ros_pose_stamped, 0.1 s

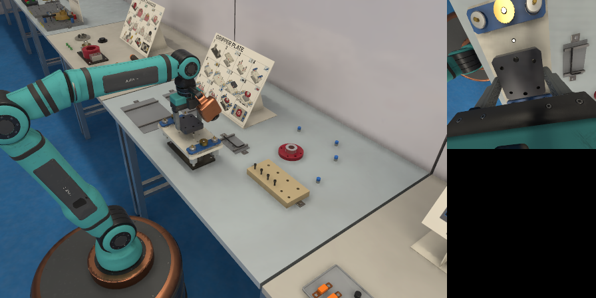R 403 76 987, 0 0 -100, 98 22 0, 80. Base. Camera 110 -1021 1700, 29 75 -59, 93 -37 -1
pose: {position: {x: 0.4027, y: 0.0760, z: 0.9872}, orientation: {x: -0.626, y: -0.779, z: 0.000, w: 0.001}}
gripper: {position: 0.0797}
base: {forward: 0.0000, left: 0.0000, turn_left: 0.000}

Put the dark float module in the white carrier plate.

pose: {position: {x: 0.4017, y: 0.0736, z: 0.9832}, orientation: {x: -0.626, y: -0.780, z: 0.001, w: 0.000}}
gripper: {position: 0.0696}
base: {forward: 0.0000, left: -0.0002, turn_left: 0.000}
